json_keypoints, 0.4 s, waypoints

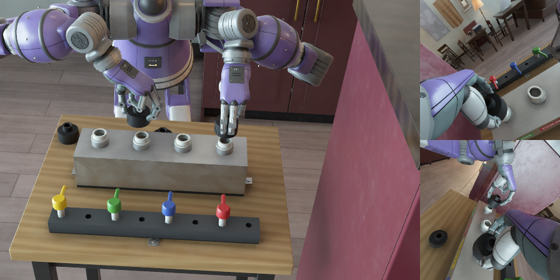R 479 -41 1010, -1 0 -100, 34 94 0, 47, tips 15 15 124, 24 77 126, 6 76 125, -10 43 56. L 519 163 1005, 0 0 -100, -100 9 0, 47, tips 15 -14 124, 23 -77 125, 7 -76 125, -10 -43 56. Base. Camera 1550 -22 1789, -77 11 -63, 10 99 5
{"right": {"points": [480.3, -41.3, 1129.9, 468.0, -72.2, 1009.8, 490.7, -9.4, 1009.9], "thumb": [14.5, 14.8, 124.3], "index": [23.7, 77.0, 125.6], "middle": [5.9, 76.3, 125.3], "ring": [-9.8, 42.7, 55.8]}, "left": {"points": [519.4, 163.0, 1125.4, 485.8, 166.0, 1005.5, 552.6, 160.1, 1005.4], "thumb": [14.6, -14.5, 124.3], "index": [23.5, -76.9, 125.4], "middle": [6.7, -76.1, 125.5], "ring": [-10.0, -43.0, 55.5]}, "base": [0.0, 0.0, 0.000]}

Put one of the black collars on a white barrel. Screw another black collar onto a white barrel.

{"right": {"points": [494.0, -34.5, 1124.2, 485.2, -58.3, 1004.1, 504.3, -10.1, 1004.4], "thumb": [15.7, 31.8, 121.4], "index": [22.7, 67.3, 124.3], "middle": [5.8, 68.6, 123.3], "ring": [-9.8, 42.4, 56.2]}, "left": {"points": [519.4, 162.7, 1123.9, 493.7, 165.0, 1003.9, 545.5, 160.5, 1004.0], "thumb": [15.6, -32.4, 121.3], "index": [22.5, -70.2, 124.6], "middle": [6.6, -65.2, 122.5], "ring": [-10.0, -42.7, 55.8]}}
